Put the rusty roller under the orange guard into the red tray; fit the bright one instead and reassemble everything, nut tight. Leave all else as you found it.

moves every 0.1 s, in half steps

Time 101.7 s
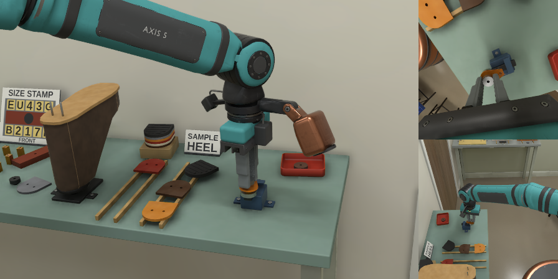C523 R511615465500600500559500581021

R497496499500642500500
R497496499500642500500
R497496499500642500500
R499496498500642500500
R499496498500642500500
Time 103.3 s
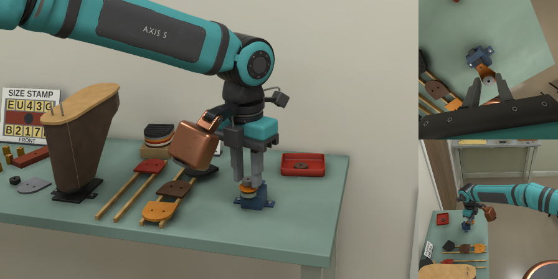C523 R510615466500600500575500434031

R499498498502454499500
R499496498502410499500
R499496498502376499500
R499496498499362498500
R499498498499360498500
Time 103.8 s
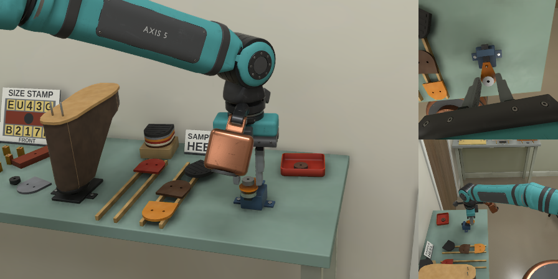C523 R511615465500600501598501479031

R497498499499358498500
R497498499500358500500
R497496499500358500500
R499496498502358499500
R499496498501360497500
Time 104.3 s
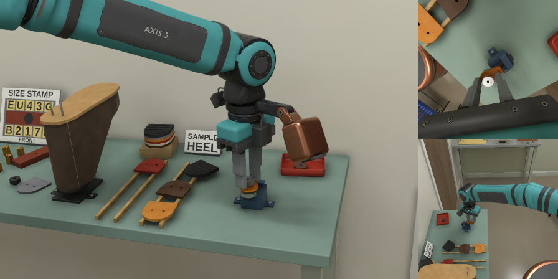C523 R511615466499600500561501579031

R499496498501360497500
R497498499501360497500
R497498499502358499500
R497498499500358500500
R499496496500358500500
